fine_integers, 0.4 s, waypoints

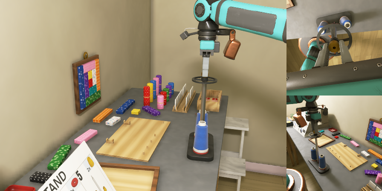R 460 -155 310, 0 0 -100, 41 -91 0, 25. Base. Camera 30 867 572, 54 -78 -31, -82 -57 0
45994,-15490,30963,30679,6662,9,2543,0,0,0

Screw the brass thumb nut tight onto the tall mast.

45995,-15546,30955,31269,-2840,1,1977,-9,-4,1
